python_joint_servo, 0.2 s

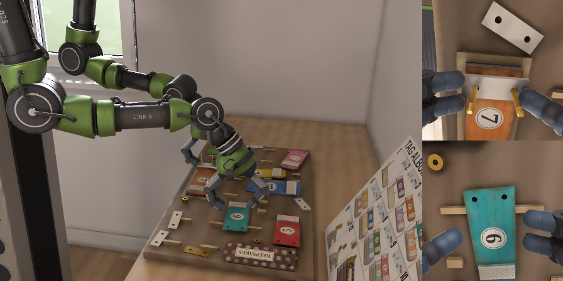R joints -23 2 88 -19 -53 -156, 520 -80 71, 2 -7 -100, -100 -7 -2, 50, tips 0 -34 131, 12 33 132, -12 33 132. L joints -12 -20 106 -12 -46 -163, 395 173 53, 2 1 -100, 100 1 2, 45, tips 0 31 129, 12 -31 131, -12 -31 131. Torso joints 783. Base. Camera 638 -930 583, -19 91 -37, 98 21 1
right.servo_j([-0.394, 0.036, 1.531, -0.335, -0.917, -2.727])
right.gripper.move(0.050)
right.move_thumb(0.000, -0.034, 0.131)
right.move_index(0.012, 0.033, 0.132)
right.move_middle(-0.012, 0.033, 0.132)
left.servo_j([-0.208, -0.352, 1.843, -0.207, -0.796, -2.837])
left.gripper.move(0.045)
left.move_thumb(0.000, 0.031, 0.129)
left.move_index(0.012, -0.031, 0.131)
left.move_middle(-0.012, -0.031, 0.131)
torso.move(0.783)
base.move(0.000, 0.000, 0.000)

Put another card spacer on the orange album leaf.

right.move_index(0.012, 0.034, 0.133)
left.servo_j([-0.209, -0.347, 1.817, -0.213, -0.775, -2.829])
left.gripper.move(0.030)
left.move_thumb(0.000, 0.015, 0.122)
left.move_index(0.012, -0.019, 0.127)
left.move_middle(-0.012, -0.019, 0.127)
